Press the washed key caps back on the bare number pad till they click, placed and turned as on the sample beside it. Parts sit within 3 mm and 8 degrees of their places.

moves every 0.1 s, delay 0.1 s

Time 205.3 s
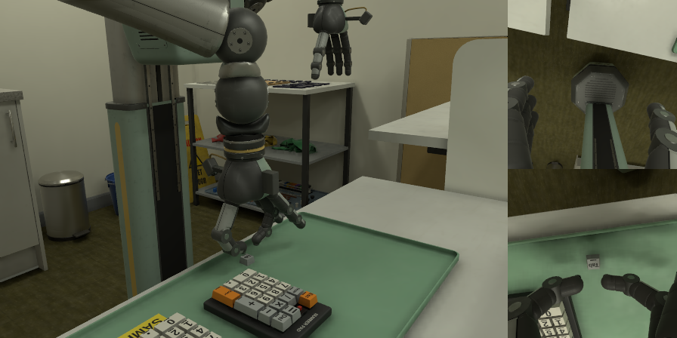C515 R495572403502600501567498574018t500481629i523601631m500517631r477603629e428468399 L544510512499600501446500416126t500576645i523426647m500426647r477426647e568413578

R499503502e502504501
Re502500500
hold
hold
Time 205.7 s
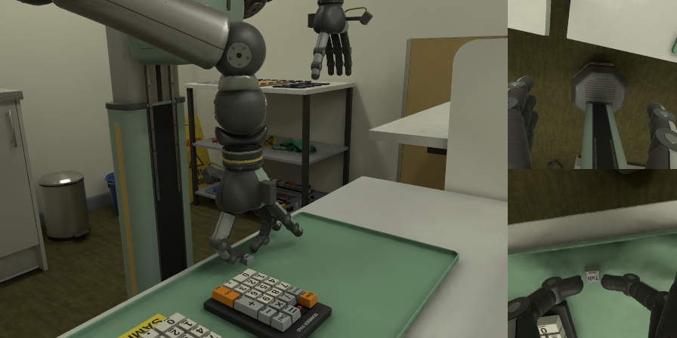C515 R494575403501600502568498574018t500481629i523601631m500517631r477603629e428468399 L544509511499600501446500416126t500576645i523426647m500426647r477426647e568412577

R500501501t500502500i500502498m500498500
R501503501t500505500m500495500
hold
R500500501t500504500m500496500
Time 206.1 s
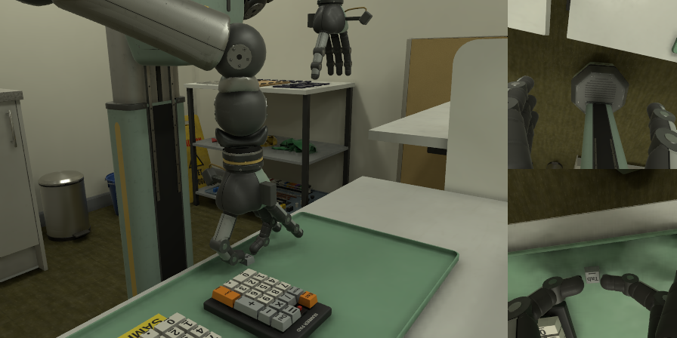C515 R495575403501600502568498574013t500484629i523600631m500514631r477603629e429469399 L544509511499600501446500416126t500576645i523426647m500426647r477426647e568412577

Rt500500499i500502498m500498499
Rt500502498i500499501m500495497r500497503
Ri500496503r500493506
R500498501i500495504r500492506
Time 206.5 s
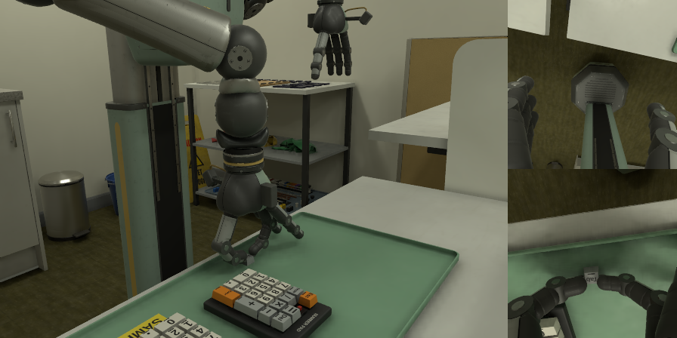C515 R495575403501600502568498574010t500485629i523599632m500512630r477602630e429469399 L544509511499600501446500416126t500576645i523426647m500426647r477426647e568412577

R500491501t500503499i500495504r500493506
R501483500i500494505m500495498r500494504
R505479490r500493504
R510480477500499500500i500498501r500495503
